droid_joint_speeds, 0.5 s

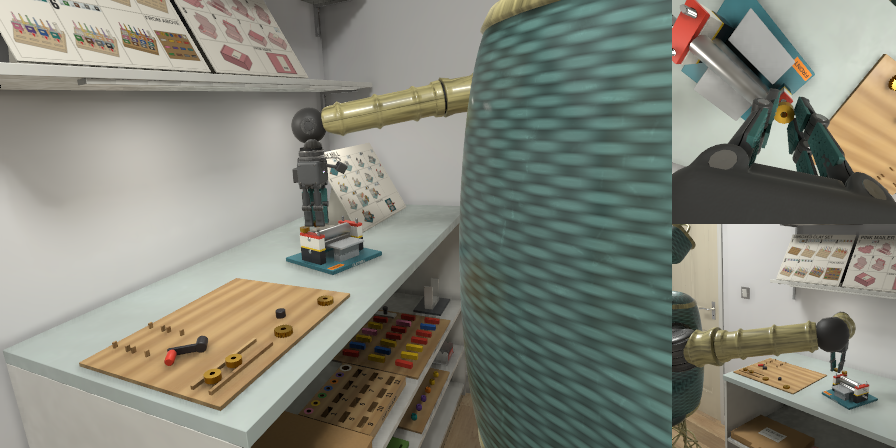R joints 104 40 74 94 -79 -82 -163, 804 -178 137, 0 1 -100, -57 82 1, 22. Torso joints 622. Base. Camera -102 480 395, 76 -60 -24, -63 -77 -7

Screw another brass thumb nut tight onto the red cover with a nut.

[-0.02, 0.01, -0.02, 0.01, -0.02, 0.03, 0.00, 1.00, 0.000, 0.000, 0.000, 0.000]
